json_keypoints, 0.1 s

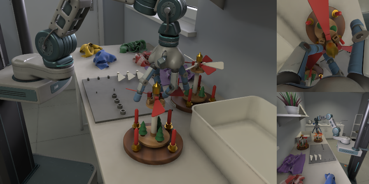R 637 -147 209, -2 1 -100, -65 76 2, 7, tips 0 -12 157, 97 0 156, 0 14 157, -97 0 156. Base. Camera 683 -854 563, -16 88 -45, 98 19 3
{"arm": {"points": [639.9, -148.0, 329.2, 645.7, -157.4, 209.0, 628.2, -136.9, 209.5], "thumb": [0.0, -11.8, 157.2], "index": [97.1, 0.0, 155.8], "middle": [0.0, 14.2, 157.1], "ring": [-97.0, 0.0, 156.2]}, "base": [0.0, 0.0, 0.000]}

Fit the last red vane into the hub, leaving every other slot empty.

{"arm": {"points": [640.0, -147.9, 329.2, 643.5, -154.6, 209.0, 630.5, -139.4, 209.4], "thumb": [0.0, -9.8, 156.2], "index": [97.9, 0.0, 155.7], "middle": [0.0, 11.2, 155.0], "ring": [-96.9, 0.0, 156.2]}}
